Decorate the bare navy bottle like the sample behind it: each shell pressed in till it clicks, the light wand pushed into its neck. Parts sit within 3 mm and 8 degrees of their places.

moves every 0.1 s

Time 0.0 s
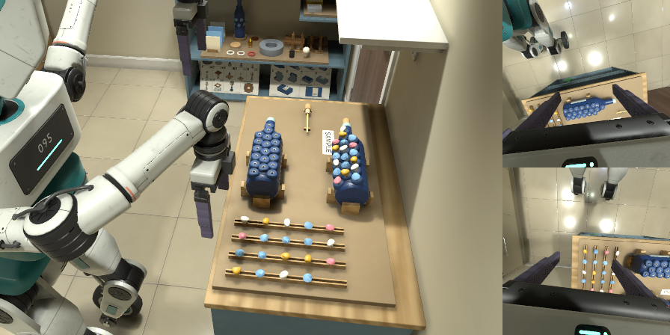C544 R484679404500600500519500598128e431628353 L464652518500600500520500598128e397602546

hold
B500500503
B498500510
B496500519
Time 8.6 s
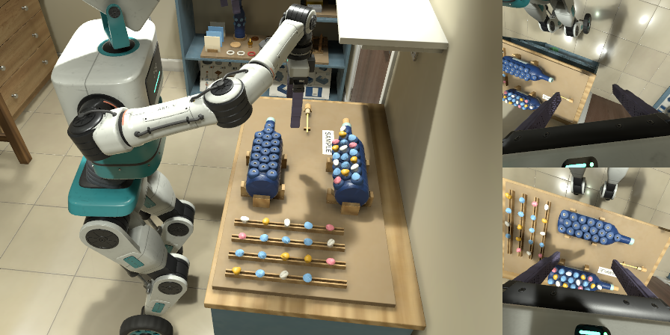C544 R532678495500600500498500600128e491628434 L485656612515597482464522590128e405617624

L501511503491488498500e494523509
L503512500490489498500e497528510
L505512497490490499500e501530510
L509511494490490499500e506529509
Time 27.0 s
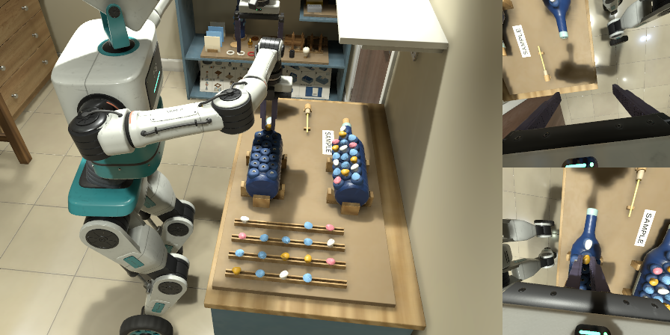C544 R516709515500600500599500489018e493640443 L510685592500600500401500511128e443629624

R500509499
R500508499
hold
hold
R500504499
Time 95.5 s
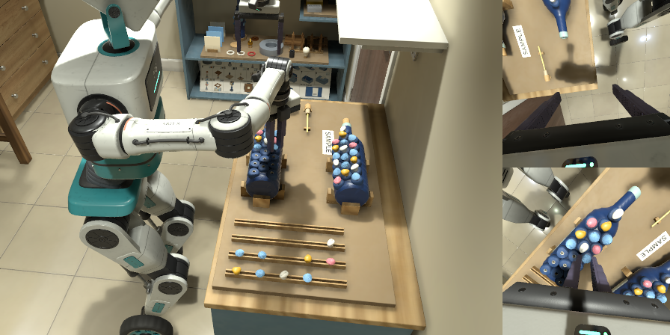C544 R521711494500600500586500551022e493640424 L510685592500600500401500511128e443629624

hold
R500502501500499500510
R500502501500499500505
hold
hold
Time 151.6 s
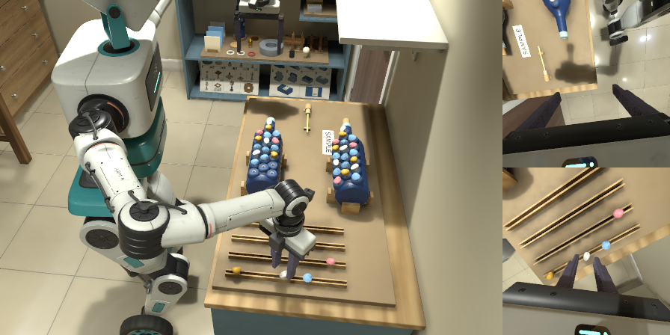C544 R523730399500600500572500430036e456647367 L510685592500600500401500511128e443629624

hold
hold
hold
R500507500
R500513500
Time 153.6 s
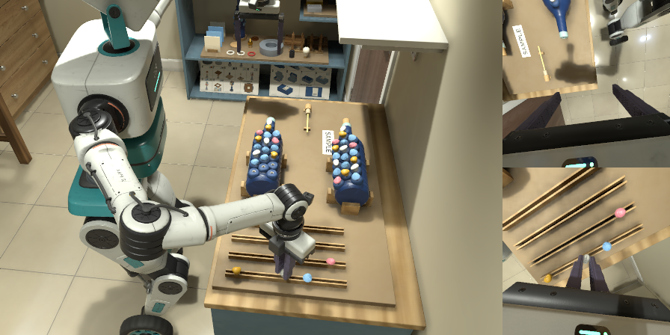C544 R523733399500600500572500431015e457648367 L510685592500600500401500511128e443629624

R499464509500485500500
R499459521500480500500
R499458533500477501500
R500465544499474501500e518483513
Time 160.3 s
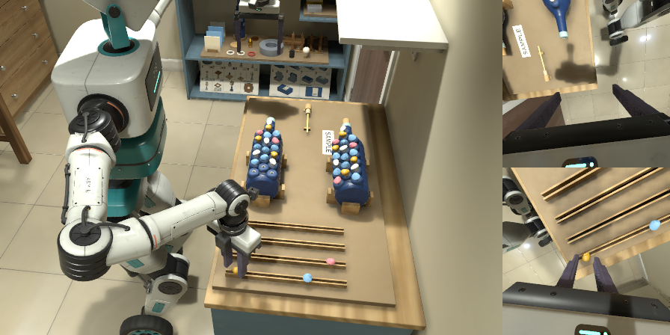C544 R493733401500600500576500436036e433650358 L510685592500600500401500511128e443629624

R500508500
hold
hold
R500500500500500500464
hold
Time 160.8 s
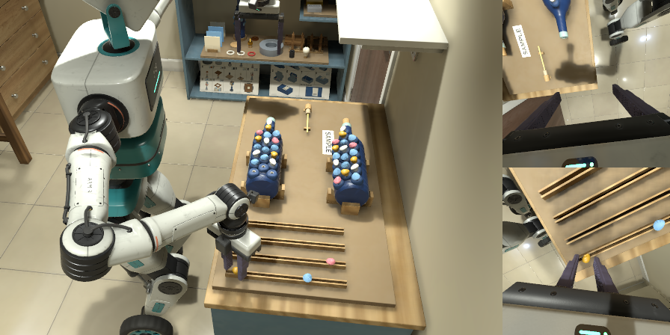C544 R493735401500600500577500436036e434650358 L510685592500600500401500511128e443629624

hold
hold
hold
hold
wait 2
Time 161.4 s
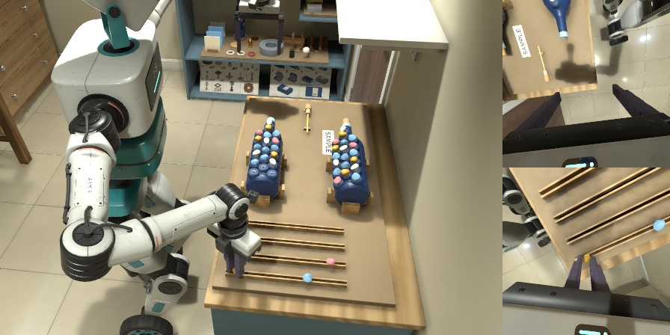C544 R493735401500600500577500436018e434650358 L510685592500600500401500511128e443629624

R500492500
R500482500
R501470504500496500500
R503461511500491500500
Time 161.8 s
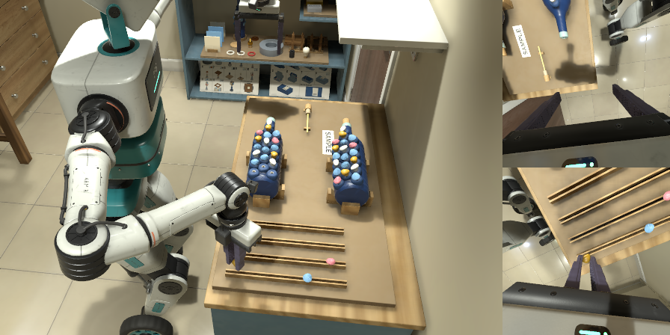C544 R493725403501600500579500439018e432649358 L510685592500600500401500511128e443629624

R507456524500489501500
R510457537500487501500e535482511
R514465548500486500500
R516474554500485500500
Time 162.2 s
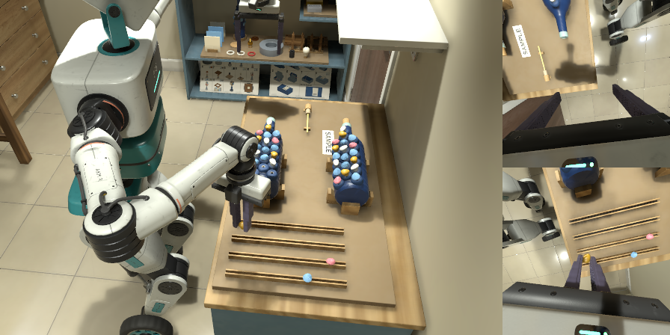C544 R498708420500600500590500457018e446642362 L510685592500600500401500511128e443629624

R516482558500485500500
R517488560501485500500e550484534
R517493561501486500500e547485539
R517496560501487500500e544488544
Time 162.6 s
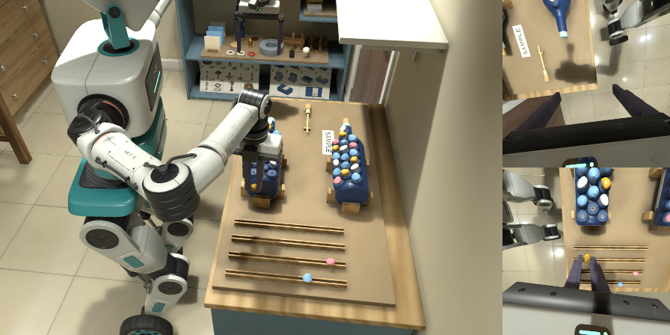C544 R505703447499600499597500478018e469635378 L510685592500600500401500511128e443629624

R516498556501488500500
R514500550501490499500
R511503538501494499500
R508505525
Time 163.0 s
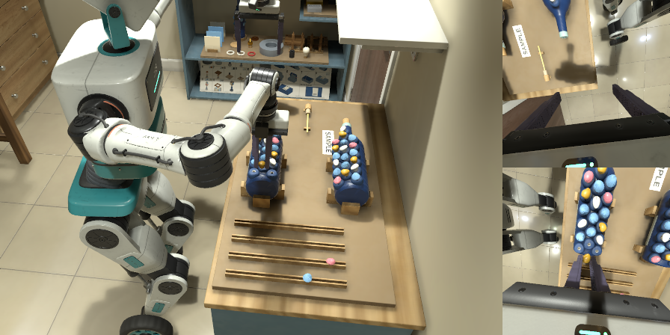C544 R511703467499600500600500490018e483633396 L510685592500600500401500511128e443629624

R504505513
R501504504
R501503500
hold
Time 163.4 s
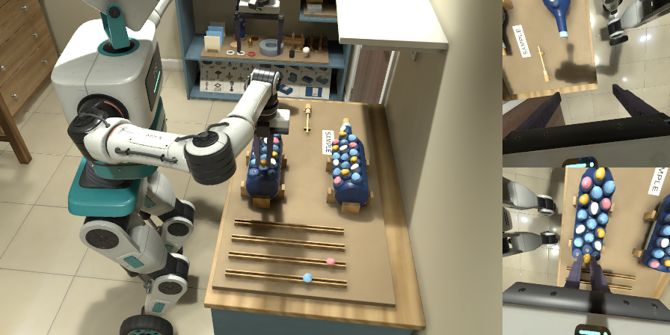C544 R511705469500600500599500490018e484634399 L510685592500600500401500511128e443629624

R500500499
hold
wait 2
R501503506
R501506511
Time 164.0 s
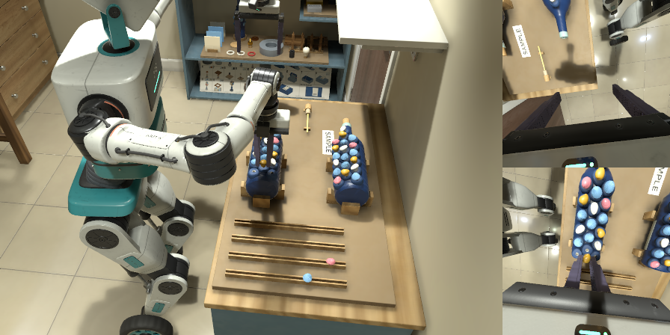C544 R511705470500600500599500490018e485634400 L510685591500600500401500511128e443629624

R501508508
R500507503
R500506500
R500507500
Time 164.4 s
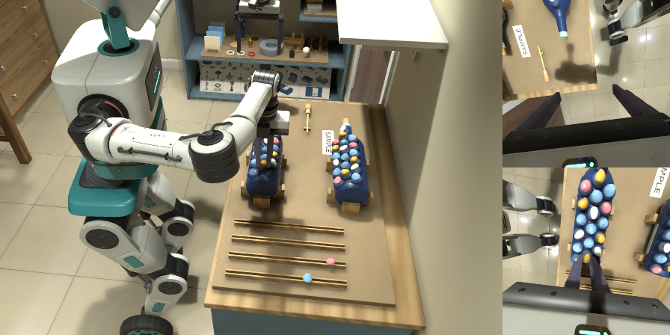C544 R511708472500600500599500490018e486636402 L510685592500600500401500511128e443629624

R500509500
R500509499
R500509499
hold
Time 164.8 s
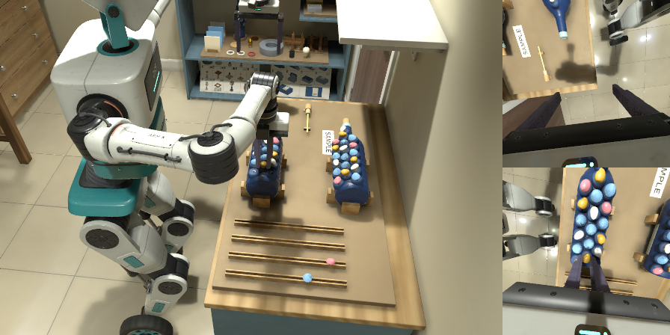C544 R512709472501600501599499490018e486636401 L509685592500600500401500511128e443629624

hold
R500505499
R500501499499500501510
R500500499499500501505
R500500499500500500500
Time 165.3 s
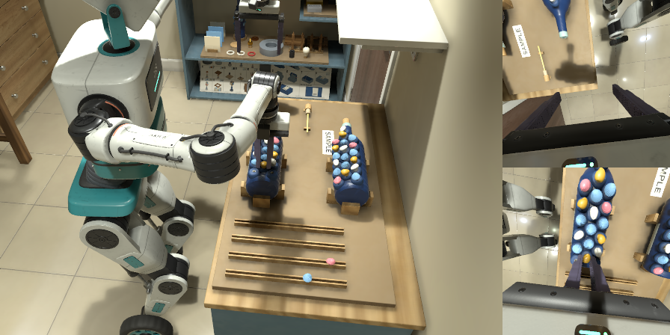C544 R512709472500600500599500489018e486636402 L510685592500600500401500511128e443629624

R499500499
hold
hold
hold
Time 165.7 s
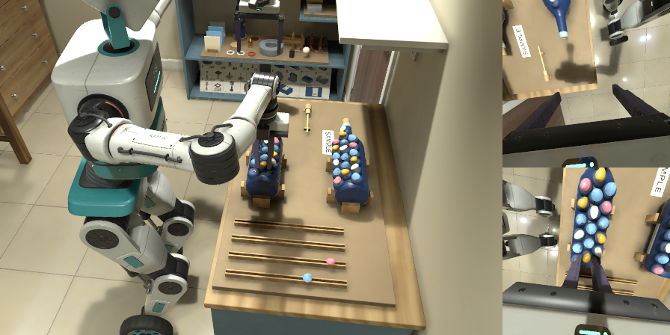C544 R511709472500600500599500489023e486636401 L510685592500600500401500511128e443629624

R501494498
R503488494500501500500
R510489483500510500500
R518494471500519500513e491496485
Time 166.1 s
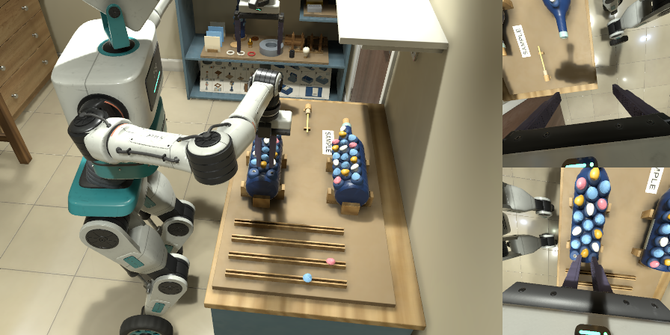C544 R514706468500600500599500483023e484635399 L510685592500600500401500511128e443629624

R525499462500526500500e489498482
R530501457500530500500e489501482
R531502454500534500500
R531503454500536500500
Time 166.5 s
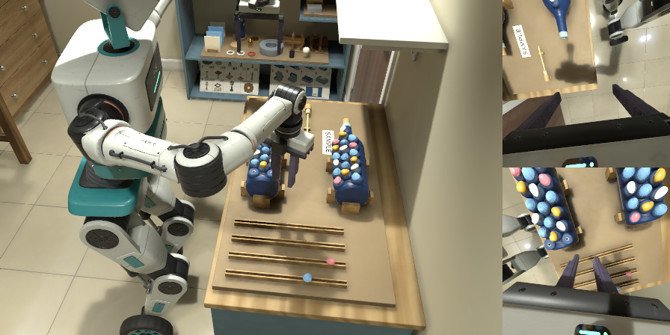C544 R526706450500600501581500441036e480635391 L510685592500600500401500511128e443629624

R531506454499537500500
R531508455499538500500
R530511456499537499500
R530514456499536499500
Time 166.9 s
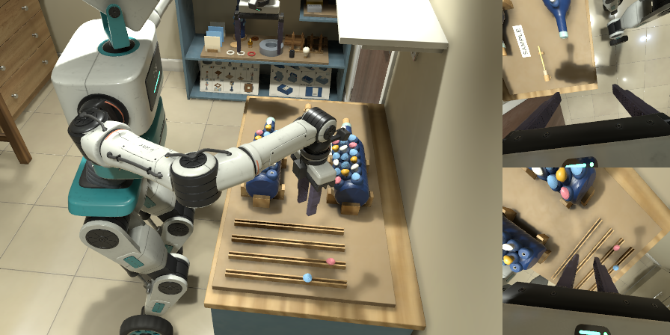C544 R540709430499600500535500406036e478638388 L510685592500600500401500511128e443629624

R529519457500534499500
R527524461500531499500
R521529469499527499500
R515532480499522499500
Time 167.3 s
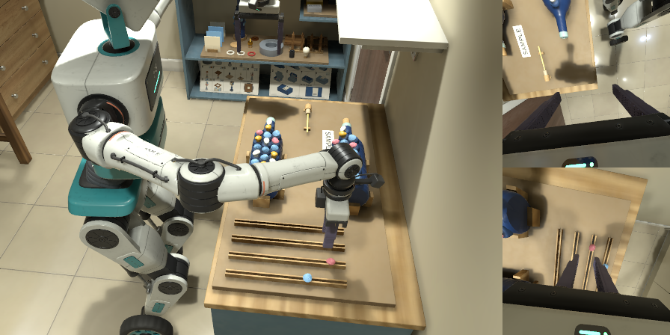C544 R552720413500600501487500401036e481644390 L510685592500600500401500511128e443629624

R509528490499513499500
R504521496
R501513500
R500507500500499500500
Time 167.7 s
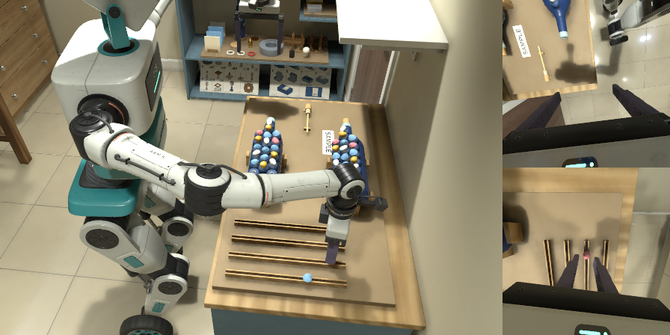C544 R554729410500600500475500403036e482649392 L510685592500600500401500511128e443629624

R500503500
hold
hold
hold
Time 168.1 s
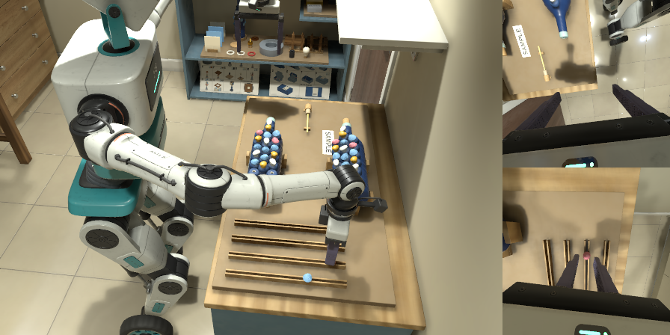C544 R554730410500600500476500403036e482649392 L510685592500600500401500511128e443629624

R500509500
R500517500
R500515500
R500509500
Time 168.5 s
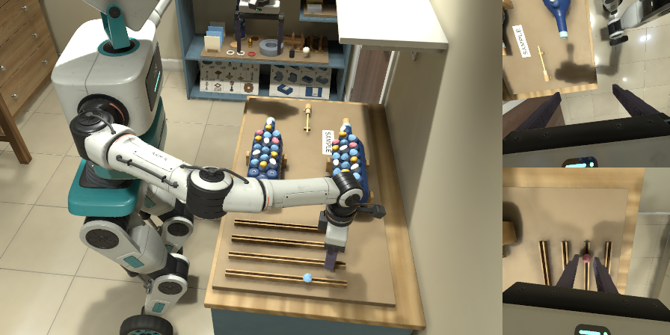C544 R554736410500600500476500403036e483652393 L510685592500600500401500511128e443629624

R500504500
hold
hold
R500500500500500500464
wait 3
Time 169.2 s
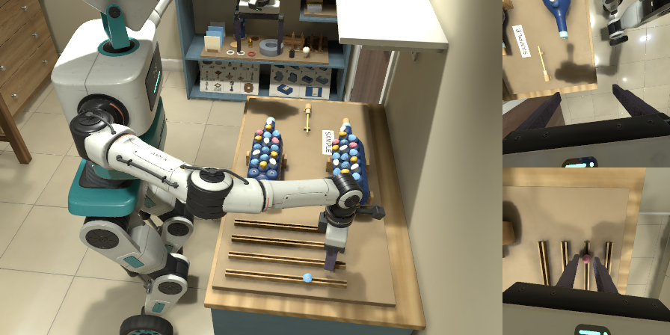C544 R554736410500600500476500403036e483652393 L510685592500600500401500511128e443629624

hold
hold
hold
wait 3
R500493500
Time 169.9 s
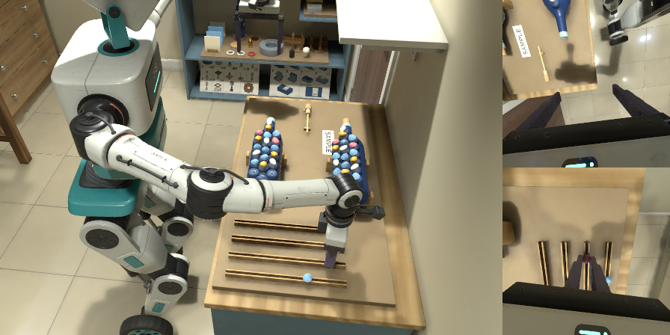C544 R554736410500600500476500403019e483652393 L510685592500600500401500511128e443629624

R499484501500499500500e499489497
R497471503500494500500e496481495
R494462507500488500500
R485458516500484500500
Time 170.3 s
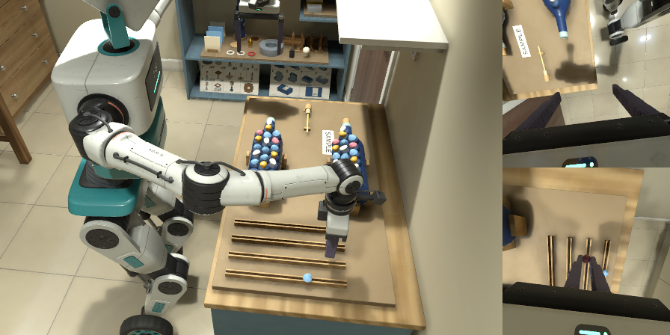C544 R553724412501600500485500401019e481645391 L510685592500600500401500511128e443629624

R477459526500481501500
R470465534500479501500
R465473539501478501500
R463481542501477501500
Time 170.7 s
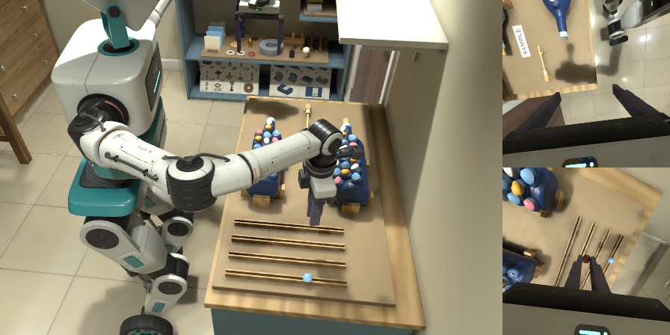C544 R540709426501600500517499401019e476637385 L510685592500600500401500511128e443629624

R462487543500476501500
R461491544500477501500
R460494545501478501500
R460496545501478501500e506493510
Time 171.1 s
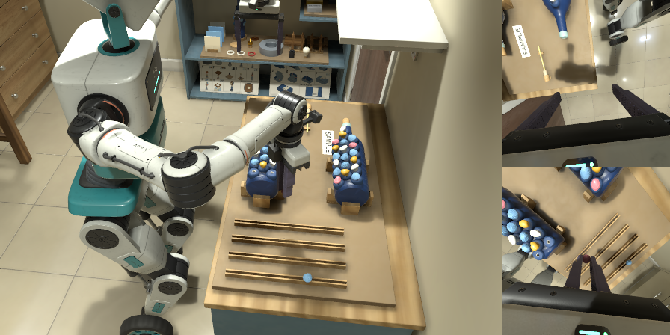C544 R522704445501600500550499413019e476634386 L510685592500600500401500511128e443629624

R461498545500480501500e509492514
R464500542500483501500e511495516
R468502536501486501500e511497517
R476506526501492501500
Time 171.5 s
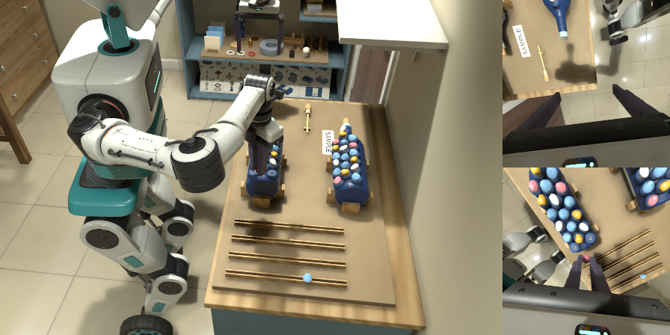C544 R506704462501600499572499430019e480632392 L510685592500600500401500511128e443629624

R485509517
R493508509
R498506503
hold
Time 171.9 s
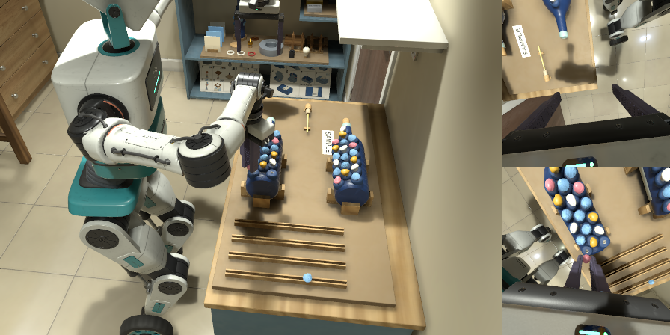C544 R502707467500600500573500432019e482633395 L510685592500600500401500511128e443629624

hold
hold
R505503505
R509507509
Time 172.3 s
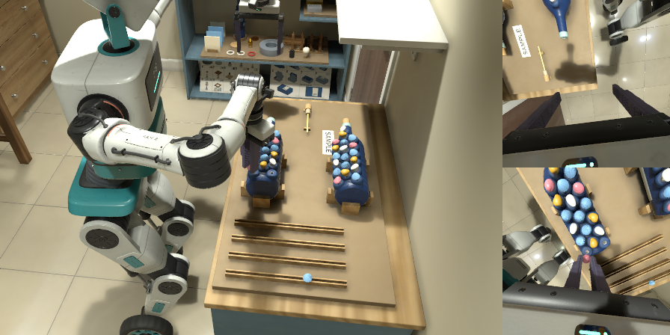C544 R502707467500600500573500432019e482633396 L510685592500600500401500511128e443629624

R506508507
R502507502
R500505500
R500504499
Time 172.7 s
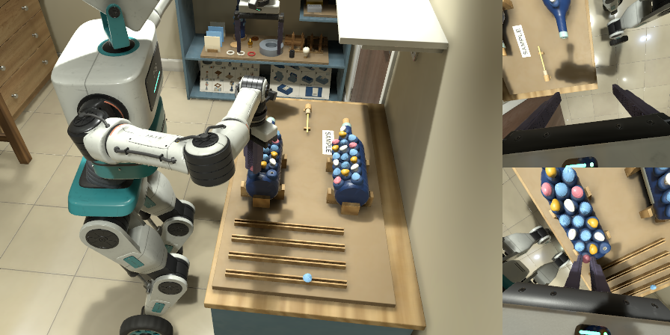C544 R504711470500600500573500432019e484634398 L510685592500600500401500511128e443629624

R500503500
hold
hold
R500500500500500500510
R500500500500500500506
